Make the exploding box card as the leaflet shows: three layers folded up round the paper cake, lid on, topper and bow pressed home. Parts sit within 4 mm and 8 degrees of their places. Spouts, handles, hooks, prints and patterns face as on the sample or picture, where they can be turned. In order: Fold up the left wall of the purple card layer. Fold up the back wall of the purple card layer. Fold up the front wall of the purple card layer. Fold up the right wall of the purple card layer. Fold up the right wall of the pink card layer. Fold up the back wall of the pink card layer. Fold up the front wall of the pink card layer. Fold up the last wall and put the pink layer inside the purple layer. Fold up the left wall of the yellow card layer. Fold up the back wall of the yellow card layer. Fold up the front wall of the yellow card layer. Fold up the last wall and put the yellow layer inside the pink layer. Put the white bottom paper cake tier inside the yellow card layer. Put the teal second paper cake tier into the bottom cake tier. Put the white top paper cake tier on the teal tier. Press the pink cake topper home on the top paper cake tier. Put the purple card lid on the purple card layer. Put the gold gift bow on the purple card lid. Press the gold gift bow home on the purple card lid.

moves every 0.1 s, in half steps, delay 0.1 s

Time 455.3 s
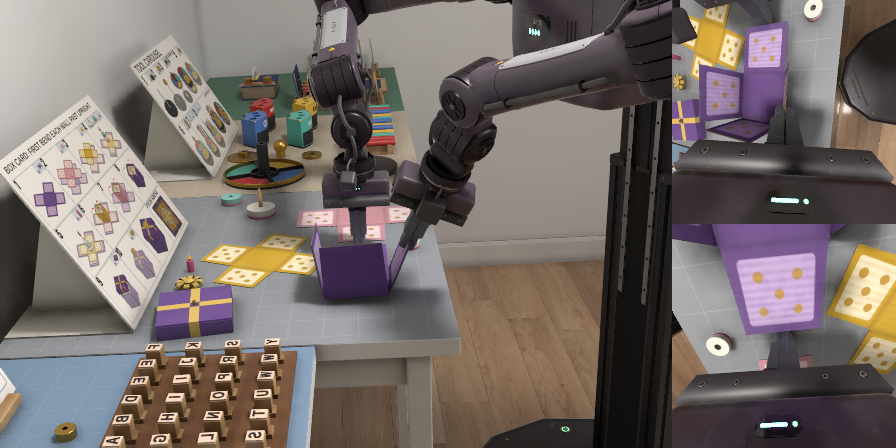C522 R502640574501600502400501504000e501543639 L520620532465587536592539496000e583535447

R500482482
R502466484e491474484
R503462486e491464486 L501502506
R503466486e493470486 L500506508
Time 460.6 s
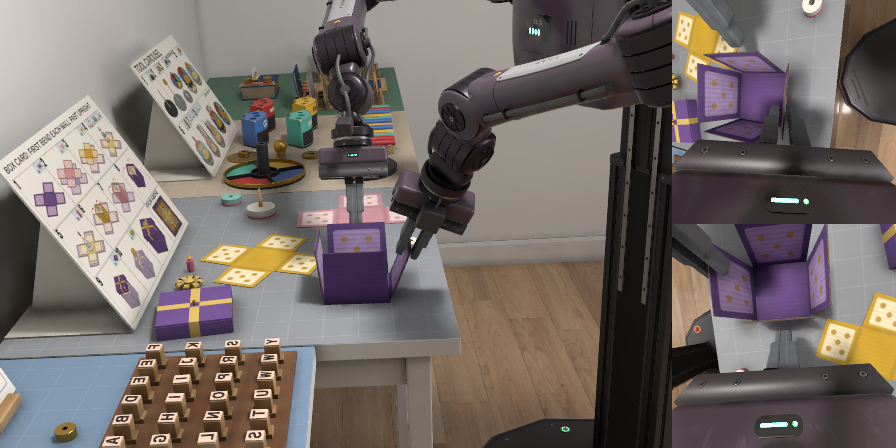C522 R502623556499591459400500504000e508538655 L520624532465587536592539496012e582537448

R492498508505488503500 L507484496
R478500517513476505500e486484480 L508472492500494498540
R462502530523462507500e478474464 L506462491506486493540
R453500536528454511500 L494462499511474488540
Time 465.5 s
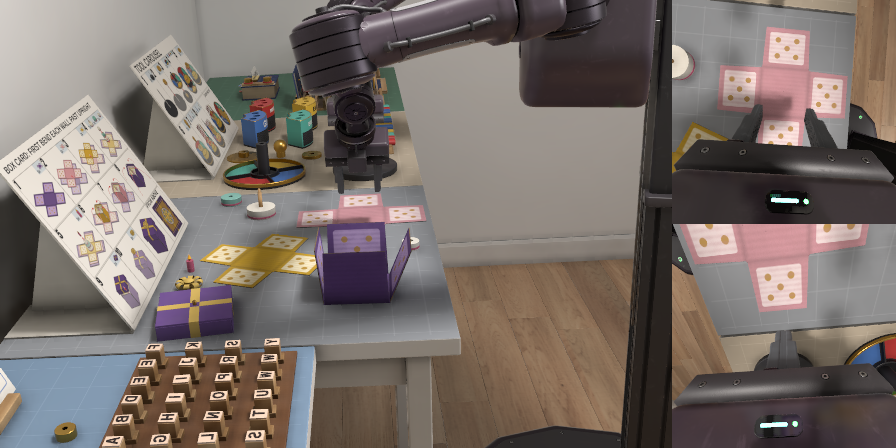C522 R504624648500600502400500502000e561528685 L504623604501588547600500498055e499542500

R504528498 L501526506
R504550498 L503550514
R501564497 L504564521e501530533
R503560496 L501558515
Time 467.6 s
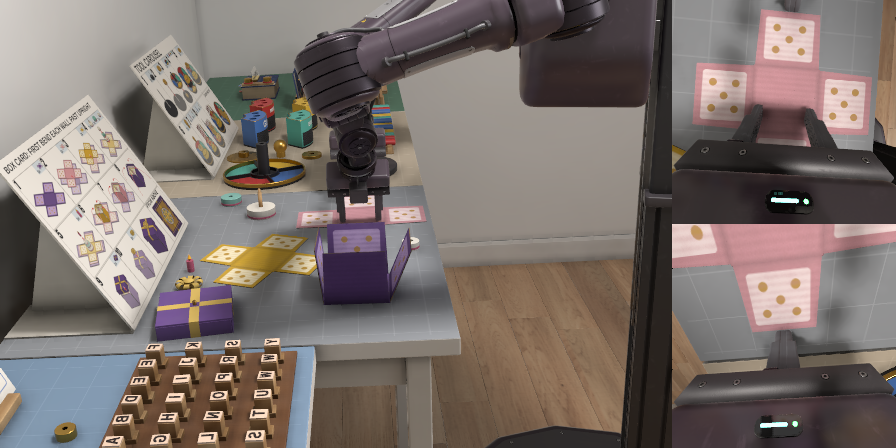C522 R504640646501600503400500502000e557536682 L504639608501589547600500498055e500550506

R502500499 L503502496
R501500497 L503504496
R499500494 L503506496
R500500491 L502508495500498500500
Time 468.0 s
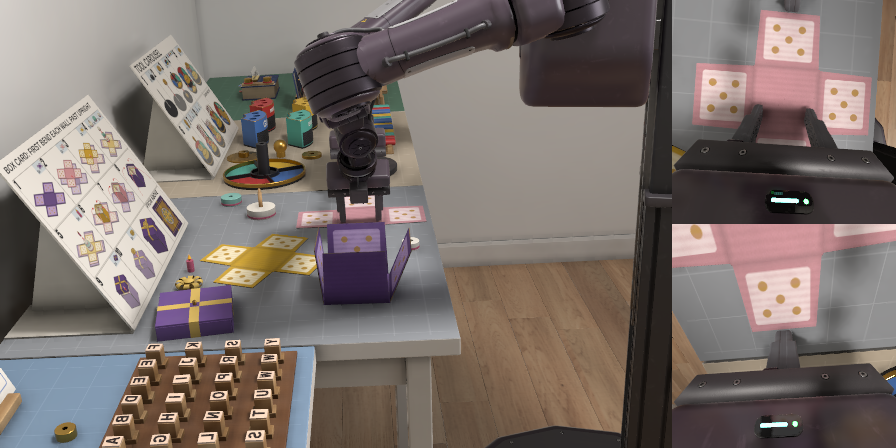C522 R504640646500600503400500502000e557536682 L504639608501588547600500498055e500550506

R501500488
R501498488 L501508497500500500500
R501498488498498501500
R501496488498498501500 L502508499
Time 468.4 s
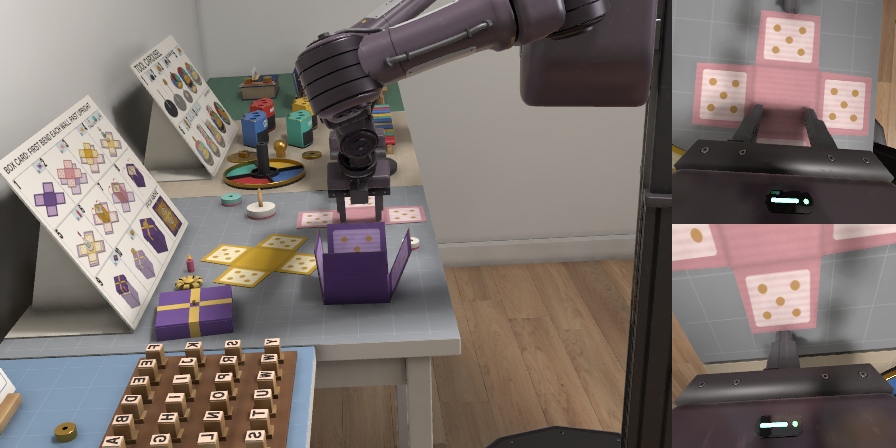C522 R504640646500600504400500502000e556536682 L504639608500588547600500499055e500550505

R501492488
R501486488
R500480487 L501508502
R499478485
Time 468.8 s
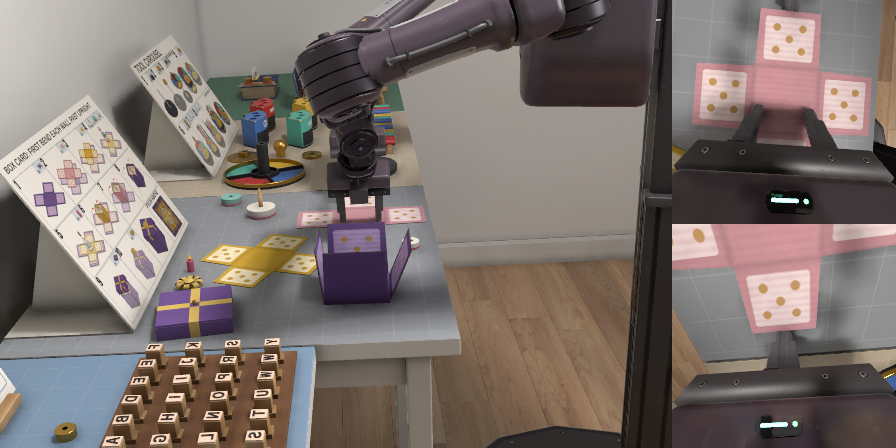C522 R504639645500600504400500502000e556535682 L504639608501588547600500499055e500550506

R500476482
R500474482
R500474478
R500476478
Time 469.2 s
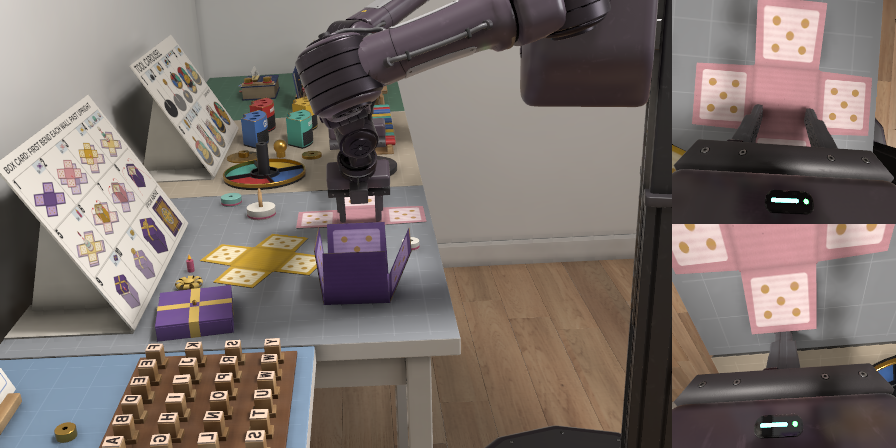C522 R504633644500600504400500502000e556533682 L504639608501588547600500499055e500550506

R500484482
hold
R501500493
hold
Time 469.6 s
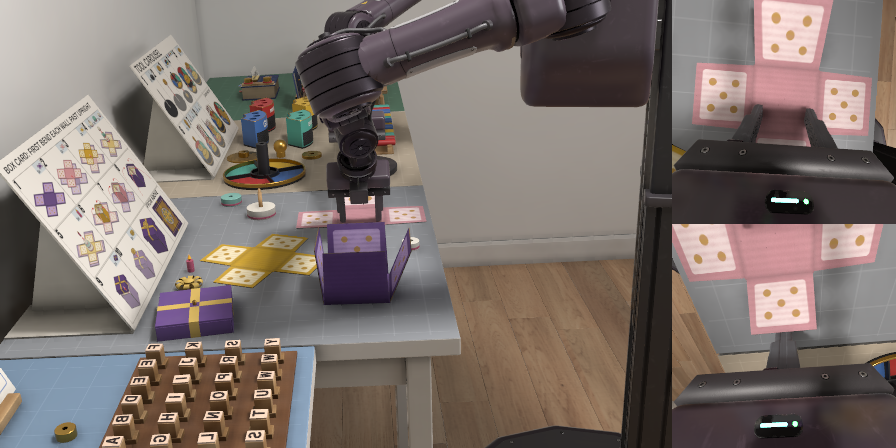C522 R504630642500600504400500502000e556532682 L504639608501588547600500499055e500550506

R501500493
R502492486494500501500
R502484477487500502500
R500484469479500499500
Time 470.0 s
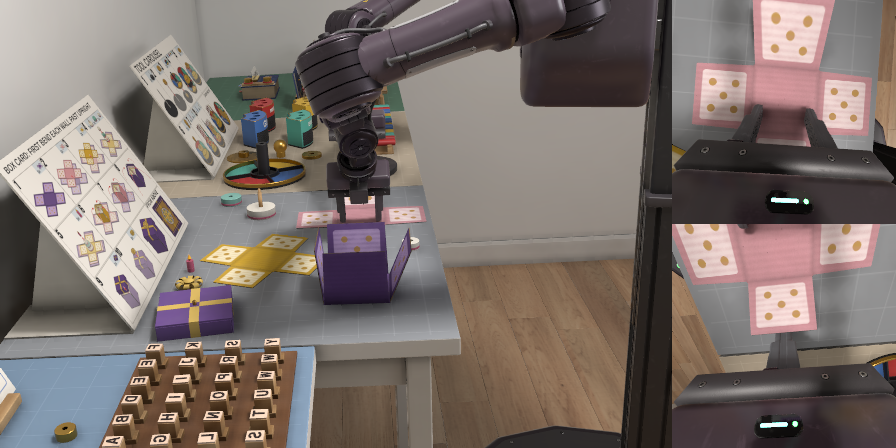C522 R504629640499600499400499502000e557532683 L504639608501588547600500499055e500550506

R502488463470500499500
R500494455465500502500
R500498451464500500500
R500502451464500500500
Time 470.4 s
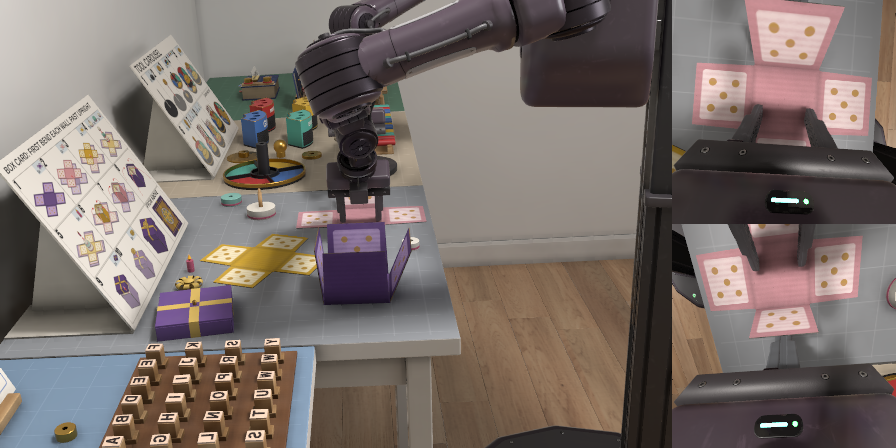C522 R504627630500597475400500502000e562535686 L504639608501588547600500499055e500550506

R502510454462500501500e518520509
R501518462462500501500
R500524464464500500500
R501526466473500500500
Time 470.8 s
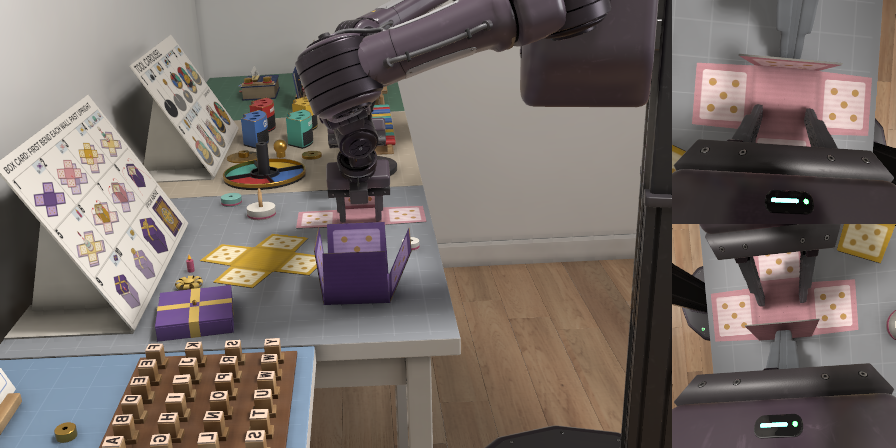C522 R504631621500586450400500501000e565540688 L504639608501588547600500499055e500550506

R503524470483500502500
R502518477492500502500
R501514484 L502506499
R500510491 L504496489
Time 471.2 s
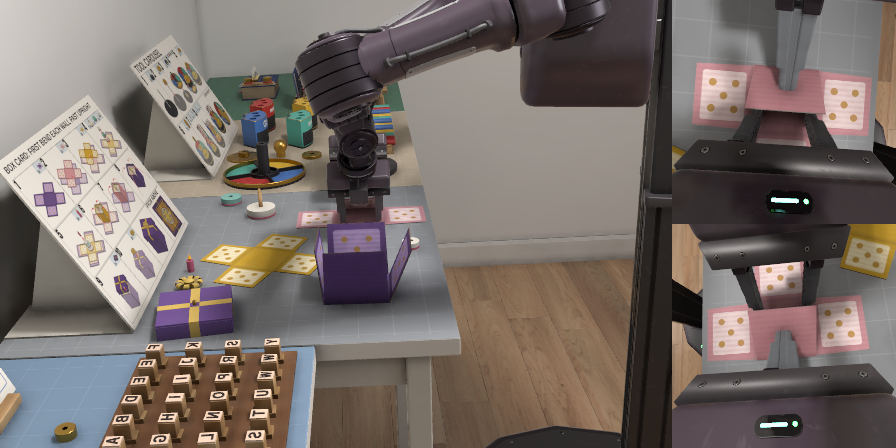C522 R504635616499582443400500501000e565545687 L504639608501588547600500499055e500550506

R501510493 L503488476
R503512492 L502488454507500501500
R504514489 L501492441512500501500
R502510490 L502506456
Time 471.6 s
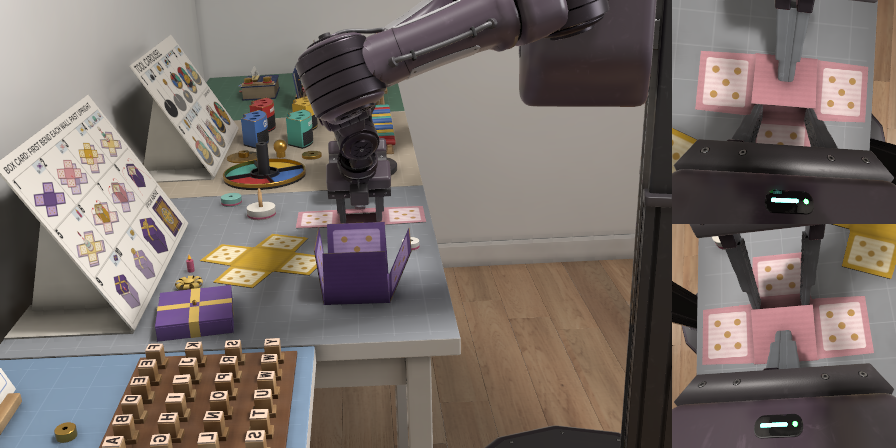C522 R504638615499582443400500501000e564546686 L504637600500586551600500499055e502549494

R503504496501498502500 L501514484
R502498508506488508500 L500512500502500499500
R504490516512476514500
R500478518514470518500
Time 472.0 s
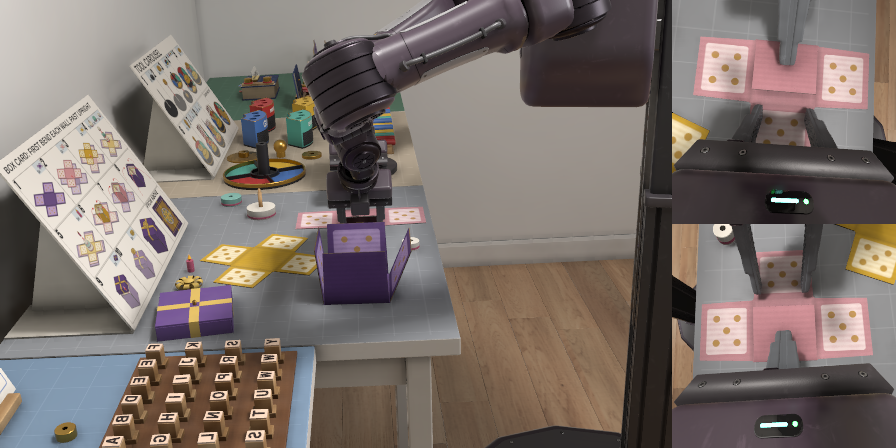C522 R504637616499585447401494492000e564544686 L504639598501585552600500499055e503550492

R501472520516468519500
R502470526516468519500
R503470532515468517500
R501472538514468515500
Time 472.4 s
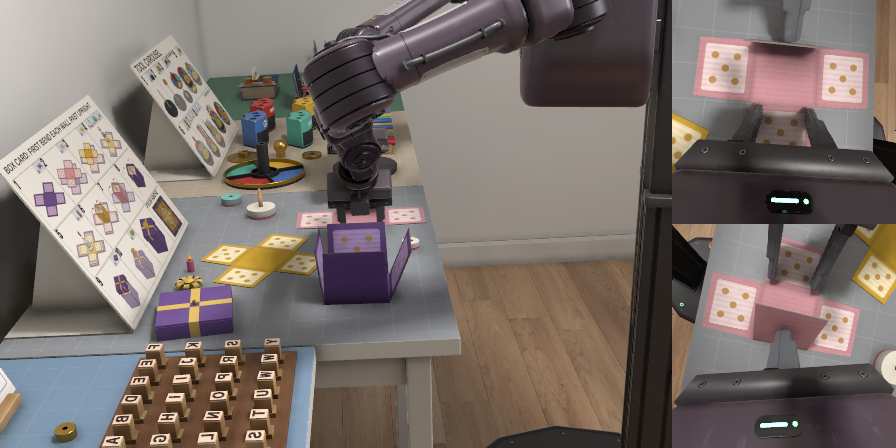C522 R504631622499590457407483467000e564538687 L504639598501585552600500499055e503550492

R501476542515468512500e496464500
R503480546515468512500
R501482542514468511500
R503490528508480507500
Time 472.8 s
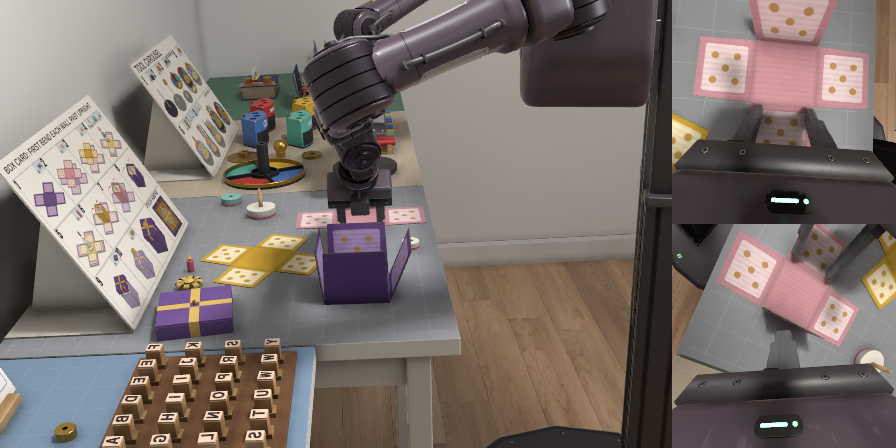C522 R504626631500594467420480443000e564531688 L504639598501585552600500499055e503550492

hold
hold
hold
R501490497504488503530
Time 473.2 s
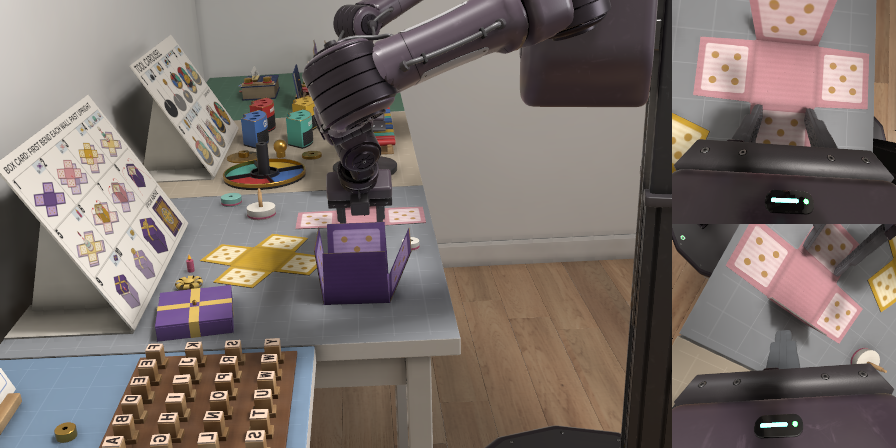C522 R504626633499595467422479441000e565530688 L504639598501585552600500499055e503550492

R501480497508470507500
R502468495514448511500
R502460490518432513500
R501470479520424517500
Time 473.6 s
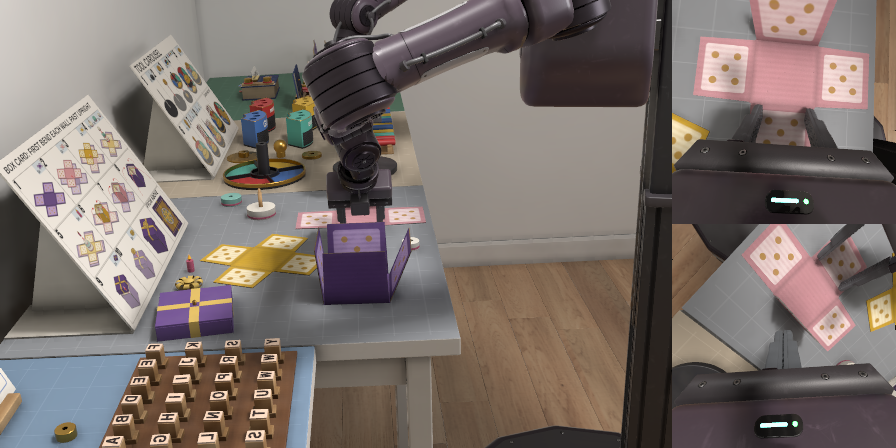C522 R504620632502597477450481415014e561525685 L504639598501585552600500499055e503550492

R502490468520424517500e457468464
R502516468517438512500
R498534474511458508470
R499536485504480504500
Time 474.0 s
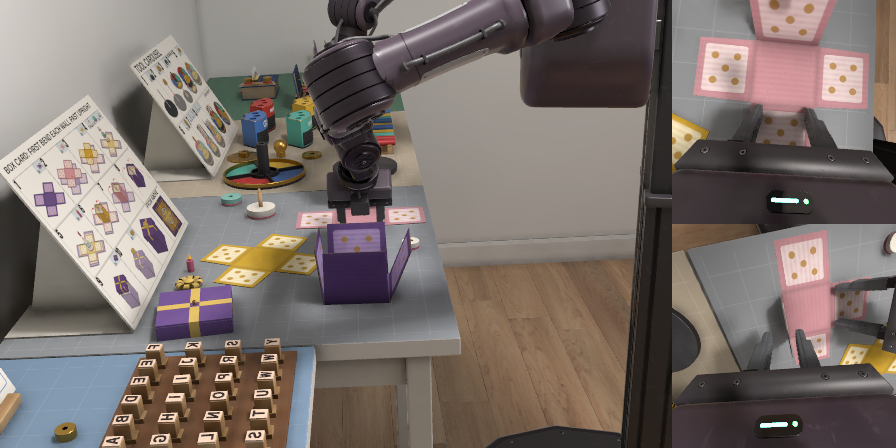C522 R504622625500599490495490401030e552521678 L504639598501585552600500499055e503550492

R502526495499494503500 L502502499498500501460
R504514503494500501500 L502486499498500501460e496488504
R503504505487500500500 L496468502498500501460e493478504
R503500510479500502500 L472454512494500501500e486470521
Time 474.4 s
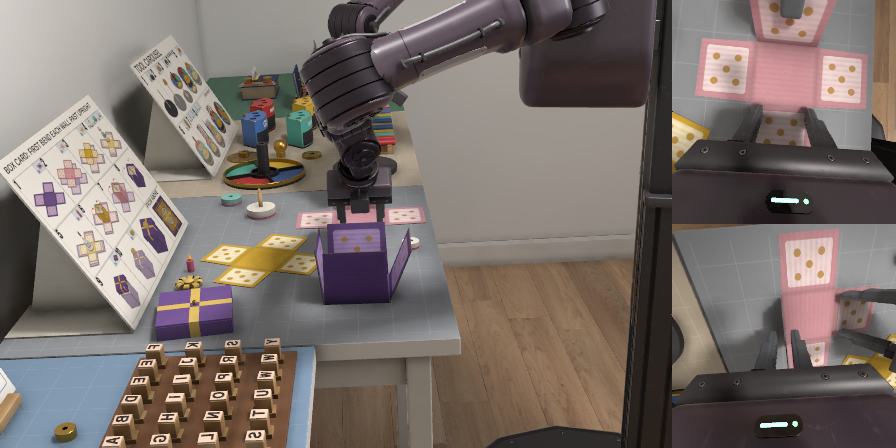C522 R504626625500599485498485401003e554523680 L503636598500586552600500499055e502548492

R503500514471500501500 L447454524489500501500e480468548
R502504517469500500500 L424474536485500501460e477474574
R501504515470502502500 L412500543480500501471e481482590
R502502508480500501500 L405510543481498503500e486488606
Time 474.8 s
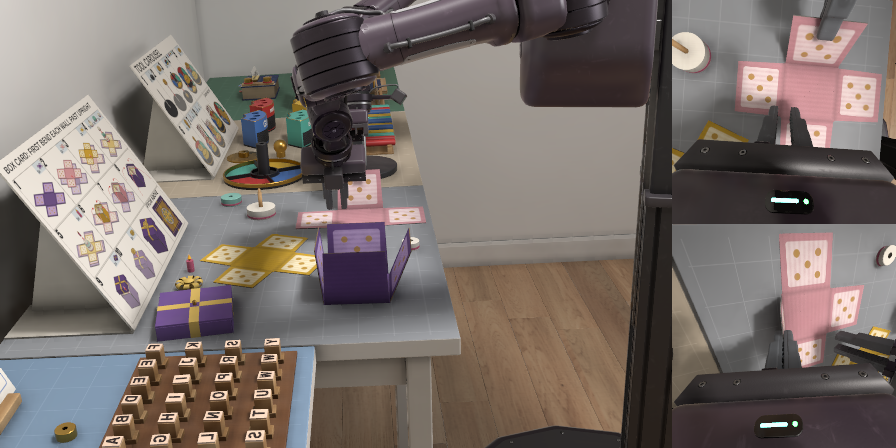C522 R504627628499593464498464407000e563527687 L488631605500591542600501499015e498542506

R501498502 L408512540481498503500
R501490497 L422522533484500504500
R503482496 L443530524488500504500
R503478496 L470530511492500502500
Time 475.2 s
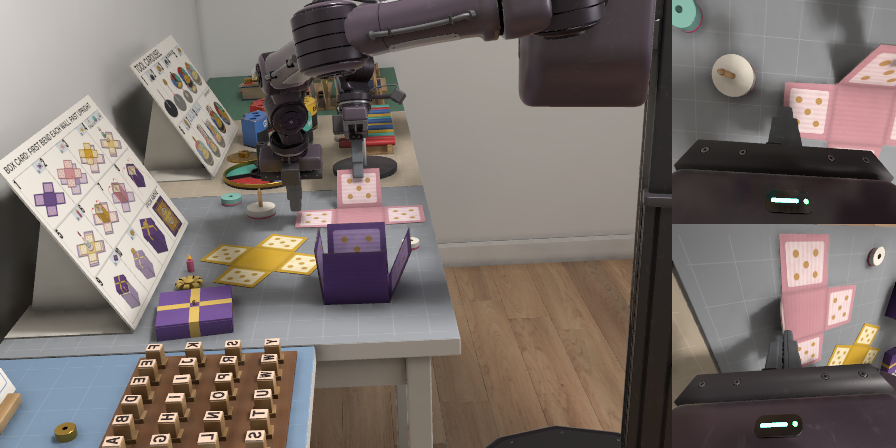C522 R504625629499592461499461408000e564527688 L470636613498595531600502499000e499542527

R503480496 L496524502
R503486496 L513514495
L520502495
L516486496
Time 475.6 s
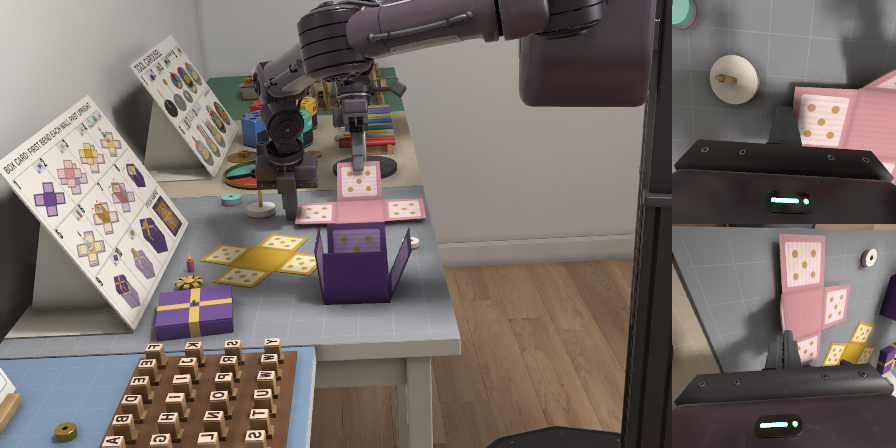C522 R504622629500592461499461408000e565526688 L471639614498596529600502499000e499544529

L515474499
R497504499 L513468500
R496508497 L515470499
R496510496 L518474500
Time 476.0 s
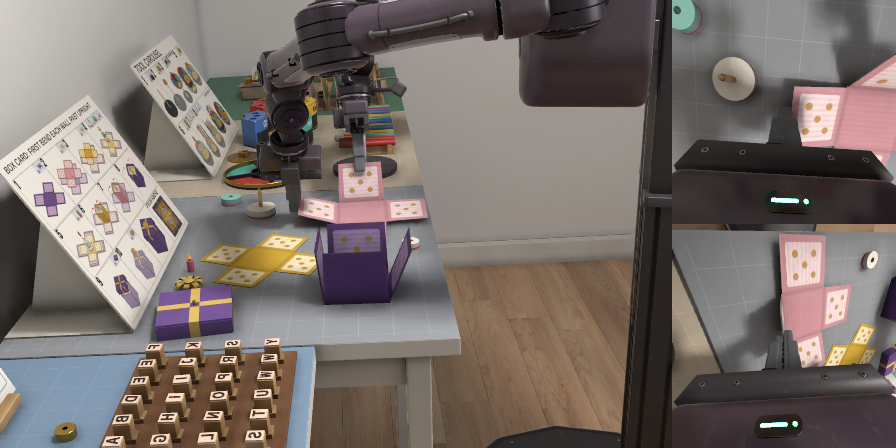C522 R504624629500592461498461408000e564526688 L473633613498596529600503499000e498541527

R496510496 L518472500
R498512496 L522472500501500497500e498484496
R498512496 L526476498502502495500
R501506497 L530480498501502493500
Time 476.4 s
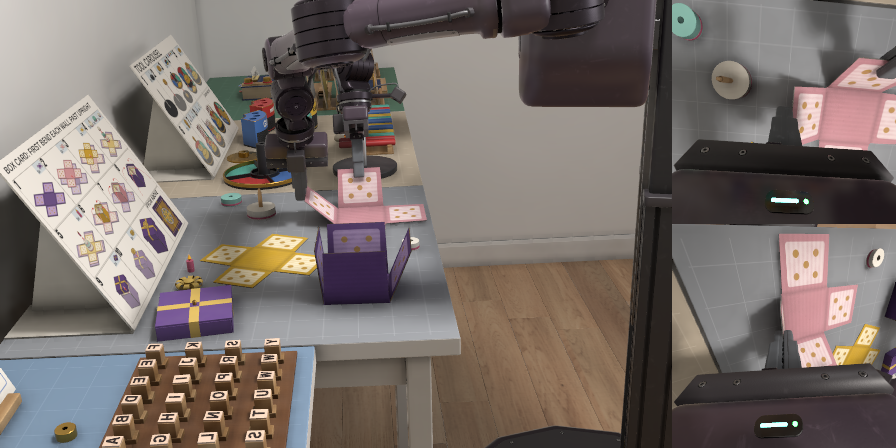C522 R504627629500592461499461408000e564528687 L477628614499596529600501498000e498538525

L534484496
L541488497500502496500
L547492496500502496500
L550496497
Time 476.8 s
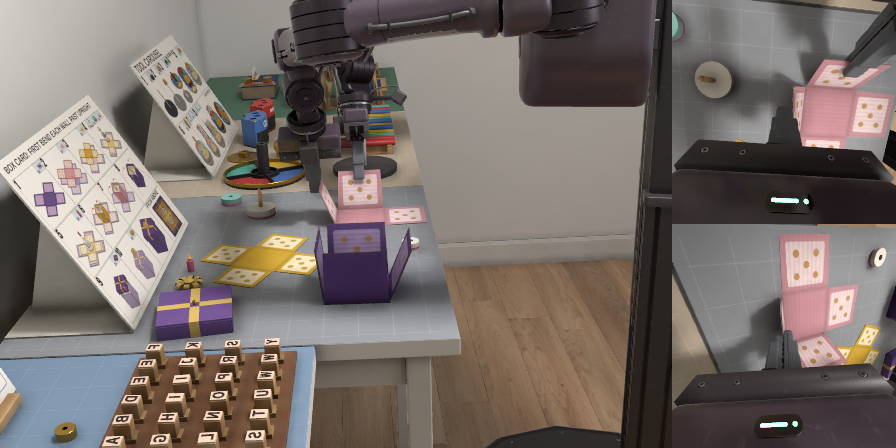C522 R504627629500592461499461408000e564528688 L486625614503595530600497497000e497538523

L552500496499500498500
L550506497500500496500
L546512497
R501498497500502500500 L543520496e502512504
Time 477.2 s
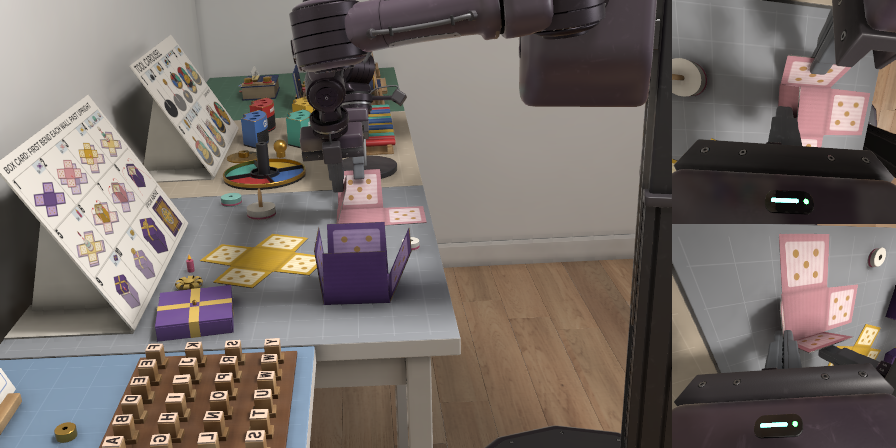C522 R504627629499592461499461408000e564528688 L496627613505595529600495497000e498540521

L539528498e503512505
R502500499 L530534498500502500500
L523536497
L514536497
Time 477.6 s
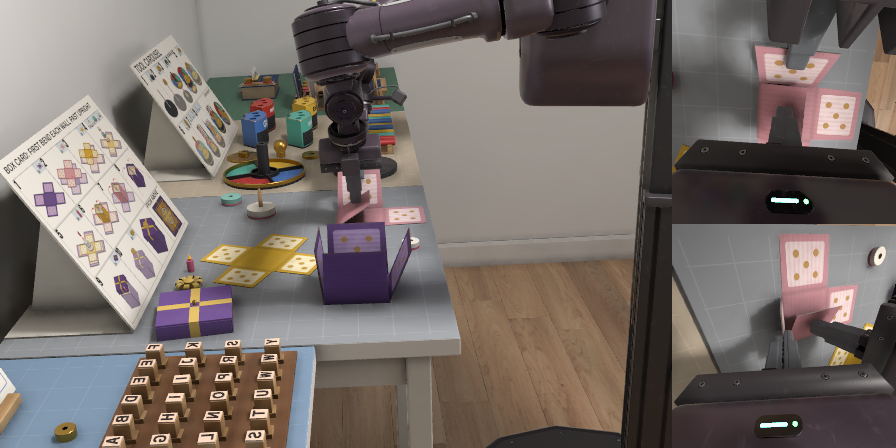C522 R504627629499592461498461408000e564528688 L503634613505595529600495497000e498544522

R501498497 L508532498
L505520497
L503508496
L496494496499500498500
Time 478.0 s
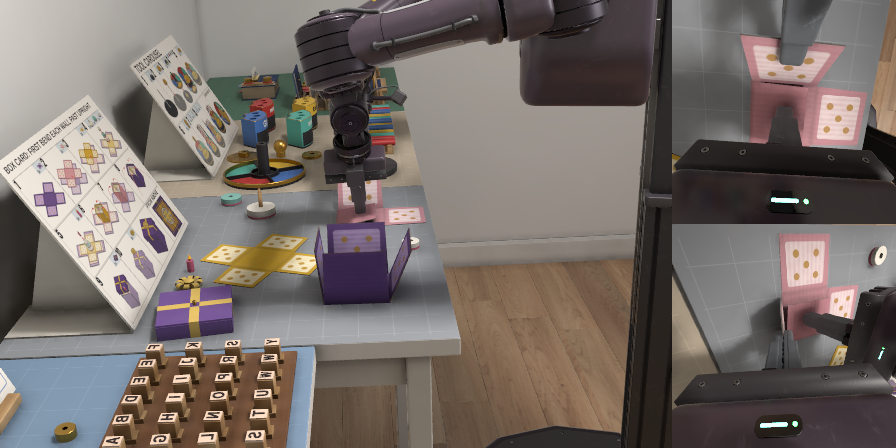C522 R504627629499592461498461408000e564528687 L504637613505595530600496497000e499546523

L489478496
L483462497
L483458497
L477460498
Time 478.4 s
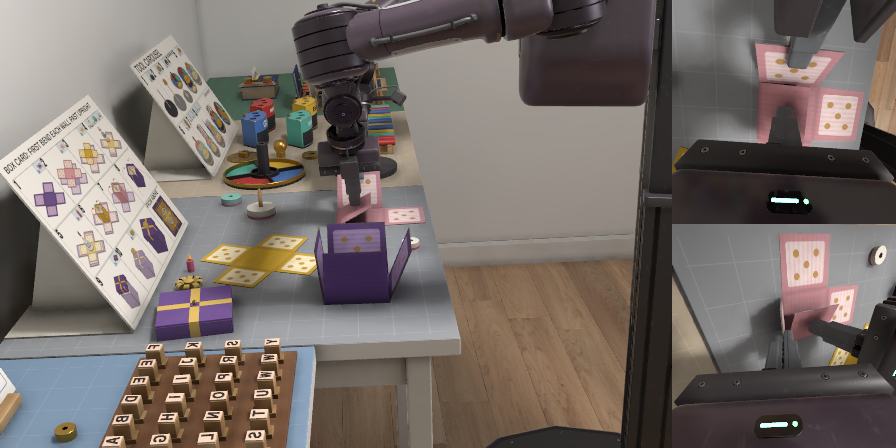C522 R504627629499592461498461408000e564528688 L500631613506595529600495497000e498543522

L468462498
L459470498
L453476499501500502500e497478508
L455482500
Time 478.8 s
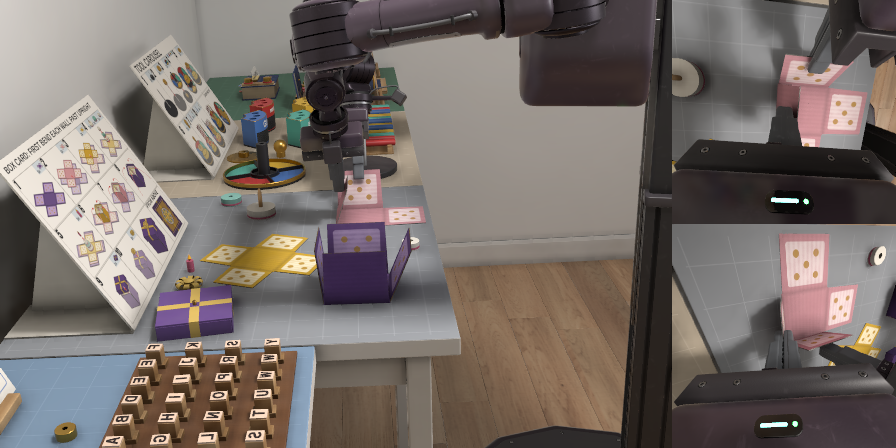C522 R504627629499592461498461408000e564528688 L492625613506595529600495497000e497538522

L461488498499498503500
L479494497
L495498498501500502500
hold
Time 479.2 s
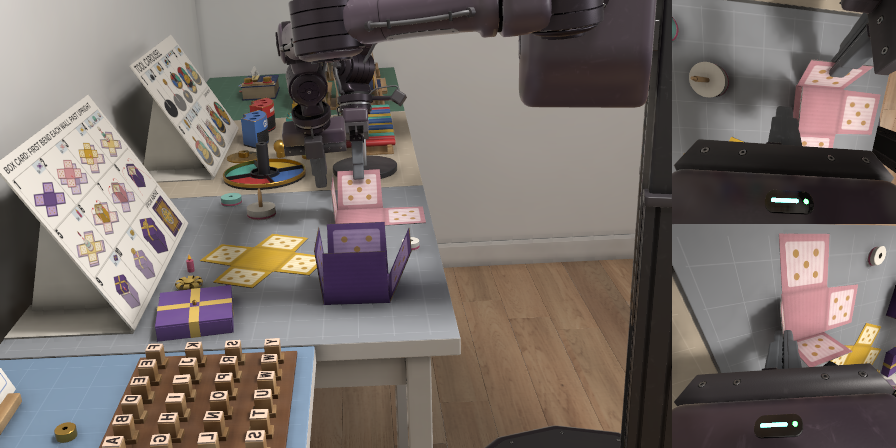C522 R504627629499592461498461408000e564528688 L486623614504596529600496497000e497537523

hold
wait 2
L500500496
hold
hold
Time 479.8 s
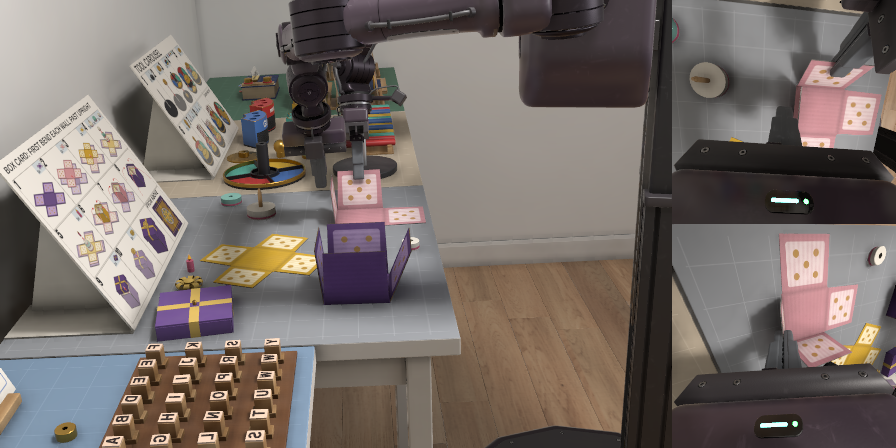C522 R504627629499592461498461408000e564528688 L486623613504596529600497497000e497537523

hold
L503484492
L509470487
L537468484
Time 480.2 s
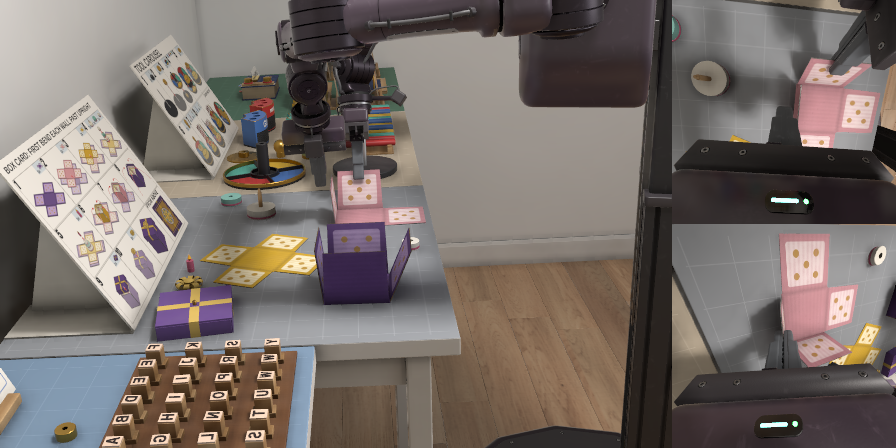C522 R504627629499592461498461408000e564528688 L486620612504596529600497497000e497535521

L571476484
L590490488
L599500492e501508497
L600506494501500502500e501506506
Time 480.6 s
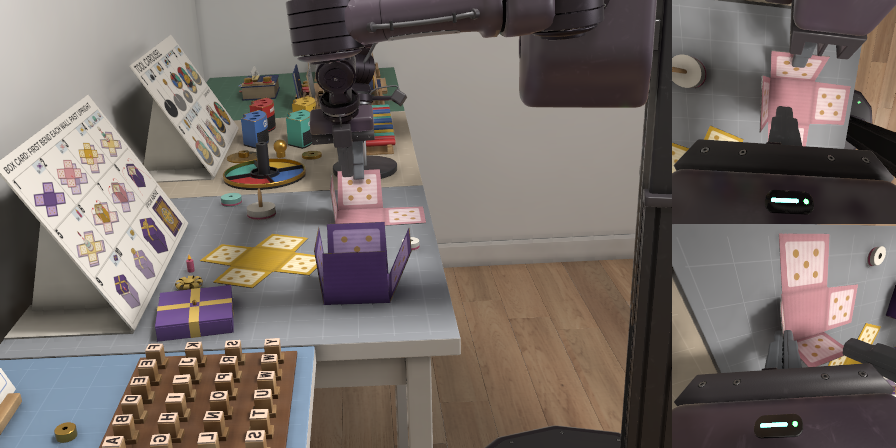C522 R504627629499592461498461408000e564528688 L504618610504595529600497497000e497536517

L599512497
L596524499
L591536503
L585548508
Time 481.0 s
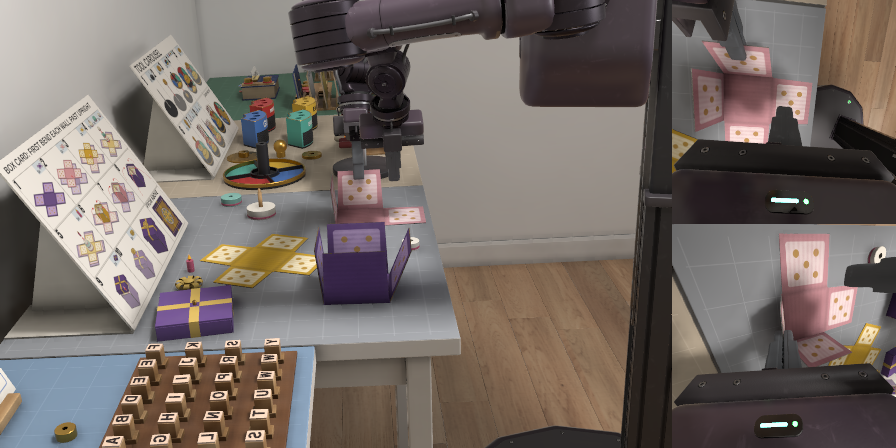C522 R504627629499592461498461408000e564528688 L525623610503595530600498497000e498541522

L577554510
R502490499 L558558509e514536536
R501482497 L537556506
R501478497 L516542501
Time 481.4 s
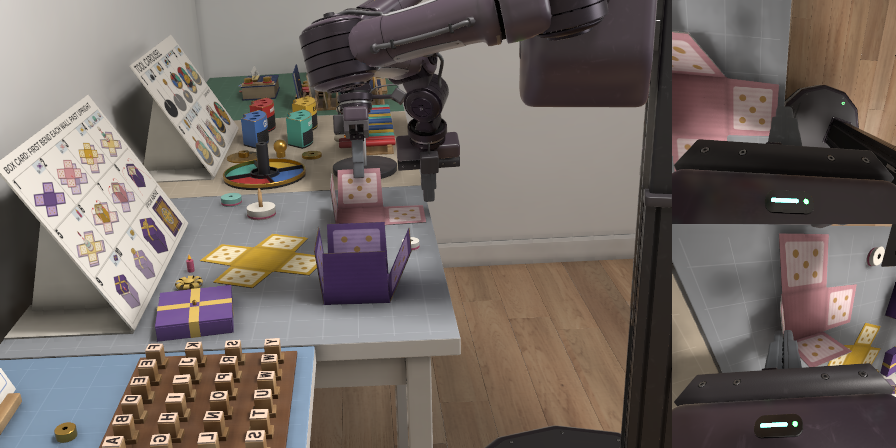C522 R504625629499592461498461408000e564527688 L538636613503596529600498497000e501549530

R501478497 L501524497
L489510496
L481500498
L484484499
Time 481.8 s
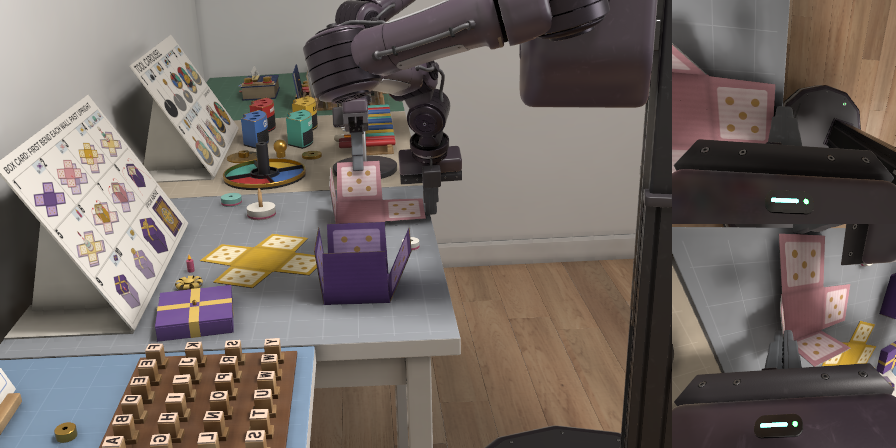C522 R504623629499592461498461408000e565526688 L536639613503595530600497497000e501551529

L490472498
R504504496 L490470498
R506510495 L490470498
R507512496 L488470499
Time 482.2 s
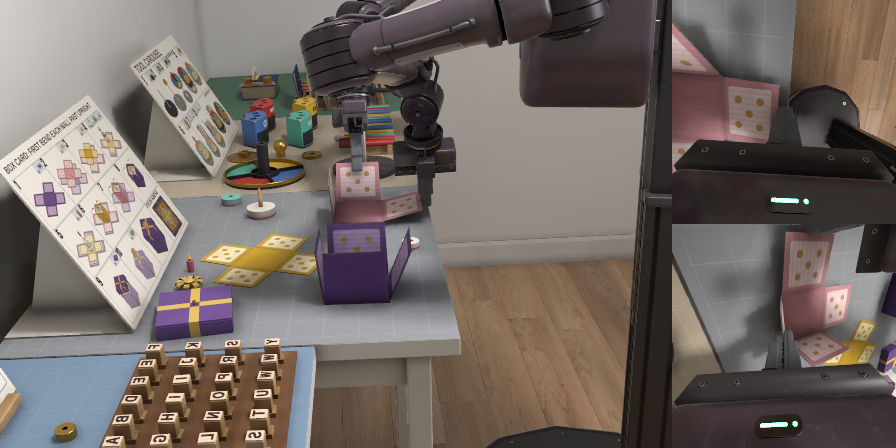C522 R503623629498592462498461408000e565527688 L534634612504595530600497497000e500548528

R505512497 L485472501
R504514496 L480472501500500504500
R504512496 L478474500499498507500e495474503
R503506496 L472480498500496509500
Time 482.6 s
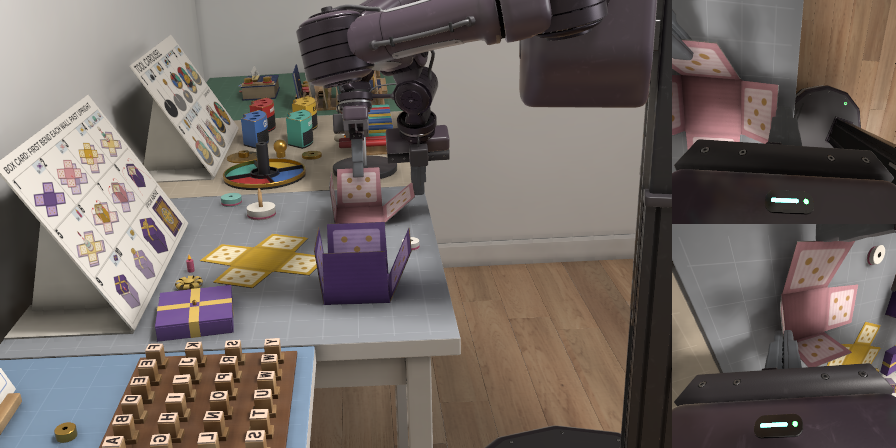C522 R504626629499592461498461408000e564528688 L530628613501596529600500498000e499544528

L470486497502496513500
L461490498500496513500
L454492498500496513500
L453496499500496513500
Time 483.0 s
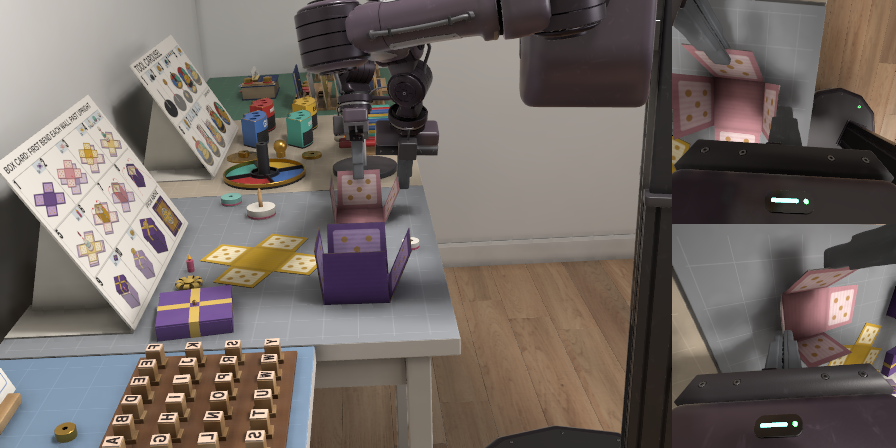C522 R504627629499592461498461408000e564528688 L522626613491595530600509501000e498541527

L454500498500498509500
L454506498500498509500
L456512498500498509500
L461522498
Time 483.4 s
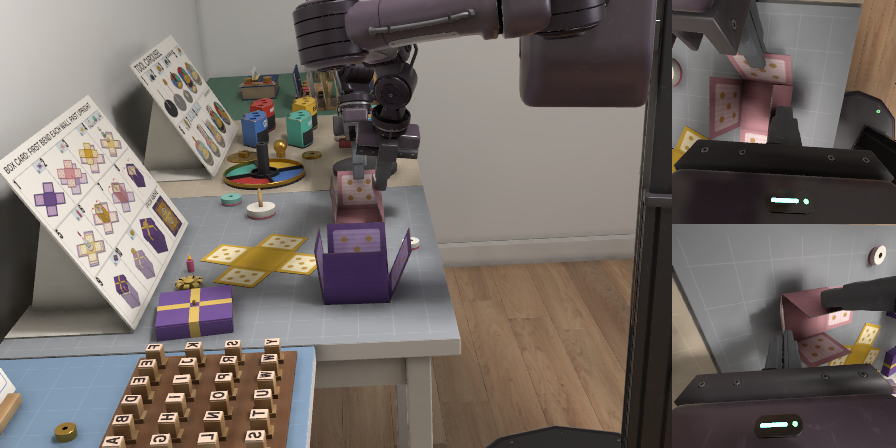C522 R504627629499592461498461408000e564528688 L511627613484594529599516502000e498540526

L466528499e500506496
L472532498e502508499
L479536499e503516501
L488534499e503518501
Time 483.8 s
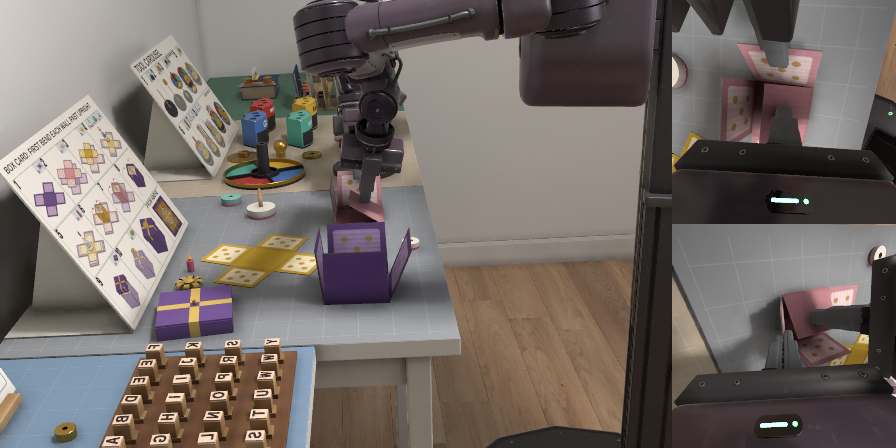C522 R504627629499592461498461408000e564528688 L505634613484594529599516502000e498542525

L496528497e504516503
L499514498
L503504496501498502500
L507492496
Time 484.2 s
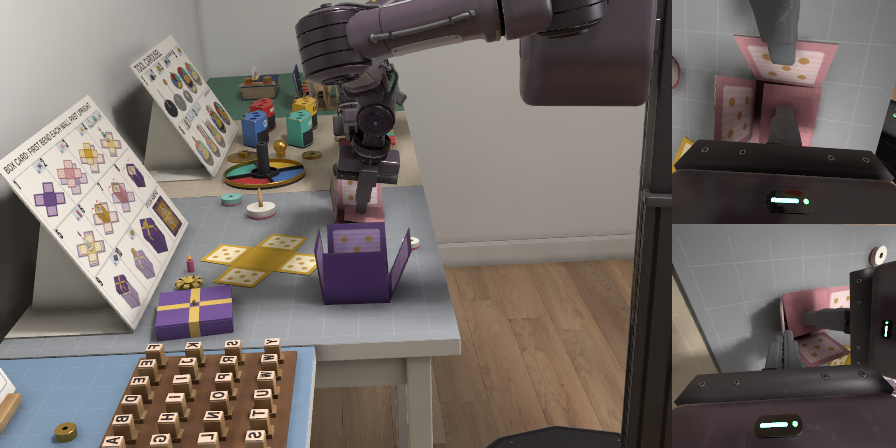C522 R504627629499592461498461408000e564528687 L504637614483594530598517503000e499544525

L513478495499498503500
L517466498500498504500
L521460498500500504500
L528460497500500500500
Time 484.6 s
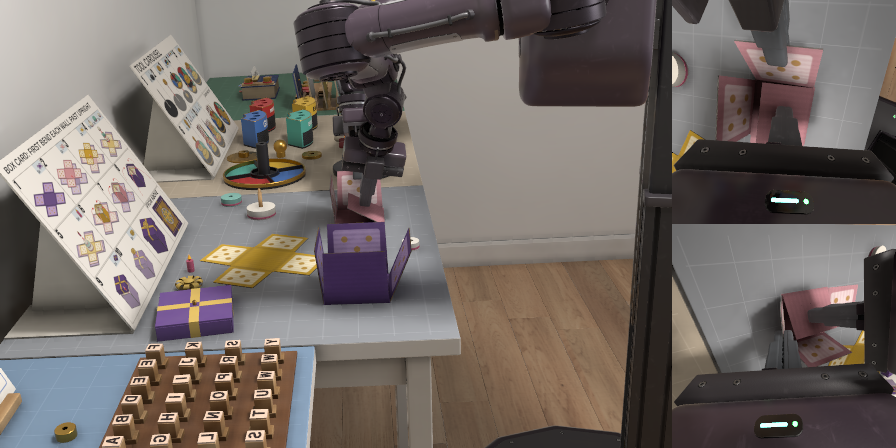C522 R504627629499592461498461408000e564528688 L507631613480594529598520504000e498542526

L537464497501500497500
L544470498500502496500e497484508
L547476496498504492500
L547482496500502491500
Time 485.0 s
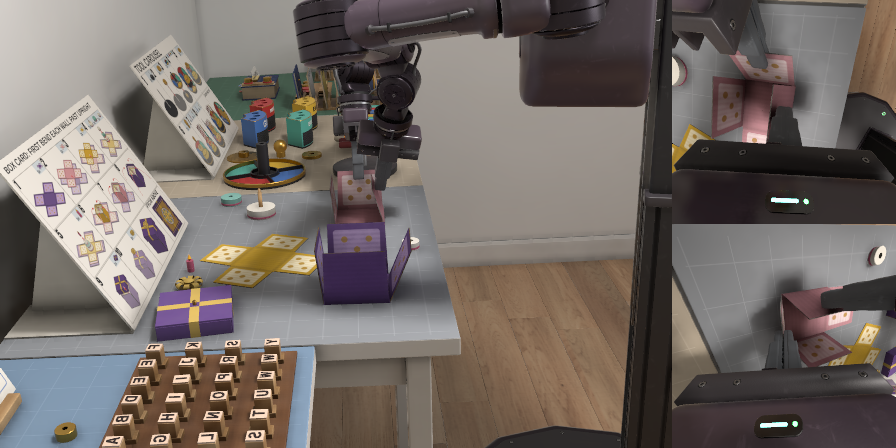C522 R504627629499592461498461408000e564528688 L516625613484594529599516502000e498539528

R501498497503500501500 L540488491500502491500
R502496490518500500500 L525496461
R502494481531500500500 L506498428
R499494476538500499500e442474456 L492498410501500497500
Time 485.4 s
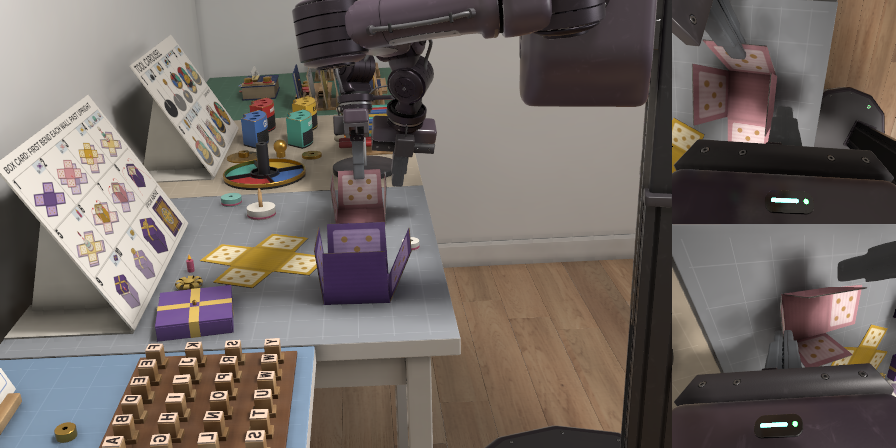C522 R504626628499596472498472404000e560526685 L521623605488595529599512502000e497539521

R499494476539500498500e433472444 L480498407500502496500e500492399
R501496479539500498500 L458496421498504492500e507482402
R502498481536500500512 L436492440496504488500e510482414
R502500490522500500500 L429492457495504487500e510484441
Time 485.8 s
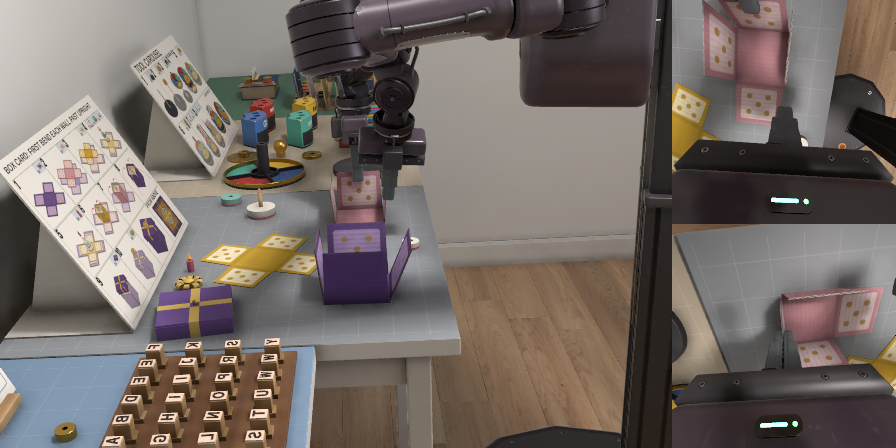C522 R504626623500600501498501400000e546521672 L512623588494596528600506499000e498537499

L438492471496504488500
L465494484498502492500
L491496496
hold
